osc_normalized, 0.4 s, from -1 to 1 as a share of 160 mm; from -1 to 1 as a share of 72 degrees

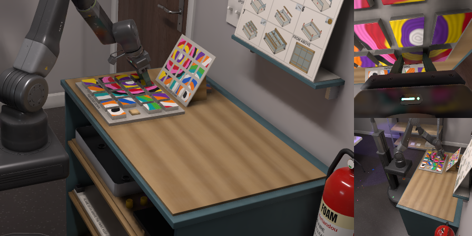R 566 191 39, 39 0 -92, 0 100 0, 49. Base. Camera -300 -1622 905, 44 78 -45, 89 -45 7

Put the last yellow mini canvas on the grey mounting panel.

[0.000, 0.000, 0.000, 0.000, 0.000, 0.000, -0.16, 0.000, 0.000, 0.000]
